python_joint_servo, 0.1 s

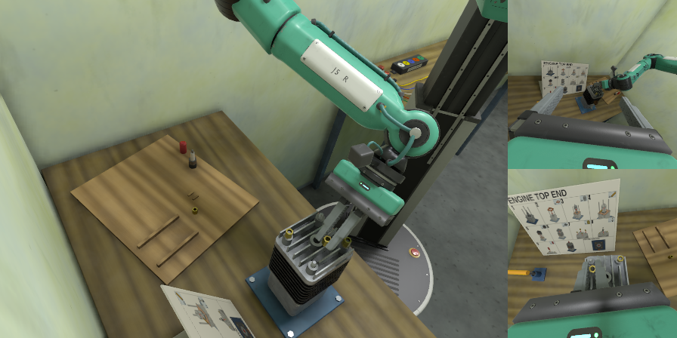R joints 51 50 -89 115 15 -84 -72, 538 -283 269, 55 -32 -77, -51 -86 -1, 11. L joints 26 34 -21 113 -88 66 -24, 556 102 521, 18 -92 -34, -91 -29 29, 110. Torso joints 933. Camera 889 -359 754, -68 -12 -72, -29 95 11
right.servo_j([0.884, 0.868, -1.559, 1.999, 0.256, -1.474, -1.258])
right.gripper.move(0.011)
left.servo_j([0.456, 0.585, -0.361, 1.966, -1.536, 1.151, -0.417])
left.gripper.move(0.110)
torso.move(0.933)

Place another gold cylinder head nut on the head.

right.servo_j([0.880, 0.850, -1.564, 1.978, 0.241, -1.471, -1.257])
right.gripper.move(0.008)
left.servo_j([0.456, 0.585, -0.361, 1.965, -1.535, 1.152, -0.417])
